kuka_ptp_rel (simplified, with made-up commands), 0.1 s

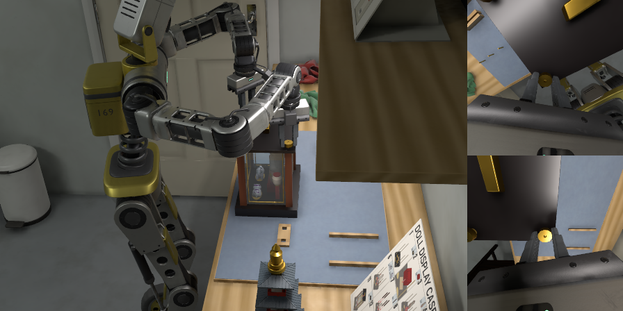R joints 96 45 -87 102 -84 96 147, 442 -184 270, 0 0 -100, 100 3 0, 25. L joints 100 25 -88 114 100 -92 -147, 348 42 269, 0 0 -100, -83 -56 0, 25. Torso joints 466. Base. Camera 217 -1663 1186, 4 84 -54, 99 -8 -6

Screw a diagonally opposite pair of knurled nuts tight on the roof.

R: GRIP(0.0)
L: PTP_REL {A1 -0.01, A2 -0.01, A3 -0.01, A4 -0.15, A5 -0.02, A6 -0.02, A7 -0.14}
L: GRIP(0.4)
